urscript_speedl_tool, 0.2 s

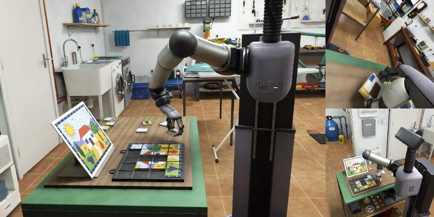R 34 400 1070, -2 100 4, 68 4 -73, 46, tips 13 10 105, 20 68 105, 5 68 105, -8 35 48. Base. Camera 1266, -1 27 96, 100 4 0

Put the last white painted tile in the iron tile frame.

speedl(in_tool([-0.084, 0.047, -0.003, 0.07, 0.06, 1.28]), a=5)
rq_move(158)
set_thumb([0.000, 0.000, 0.000])
set_index([0.000, 0.000, 0.000])
set_middle([0.000, 0.000, 0.000])
set_ring([0.000, 0.005, -0.005])
set_base([0.000, 0.000, 0.00])
